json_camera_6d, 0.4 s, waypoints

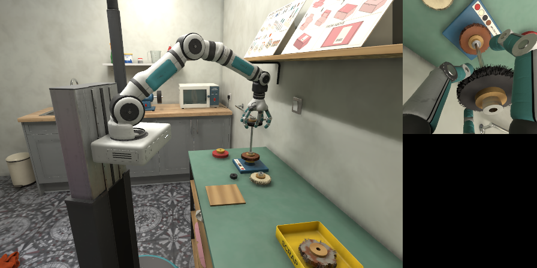R 296 -50 1198, -1 91 40, -6 -40 91, 113, tips 0 -5 146, 51 -16 147, 57 74 144, -58 75 143, -51 -16 146. Base. Camera 1413, 0 -95 -30
{"arm": {"position": [0.296, -0.050, 1.198], "rotation": [-0.998, 0.016, -0.054, -0.055, -0.404, 0.913], "gripper": 0.113, "thumb": [0.000, -0.005, 0.146], "index": [0.051, -0.016, 0.147], "middle": [0.057, 0.074, 0.144], "ring": [-0.058, 0.075, 0.143], "little": [-0.051, -0.016, 0.146]}, "base": [0.000, 0.000, 0.000]}

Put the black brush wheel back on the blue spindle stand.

{"arm": {"position": [0.295, -0.039, 1.202], "rotation": [-0.998, 0.016, -0.053, -0.055, -0.406, 0.912], "gripper": 0.098, "thumb": [0.000, -0.001, 0.143], "index": [0.050, -0.015, 0.147], "middle": [0.048, 0.069, 0.148], "ring": [-0.049, 0.070, 0.147], "little": [-0.051, -0.016, 0.146]}, "base": [0.000, 0.000, 0.000]}
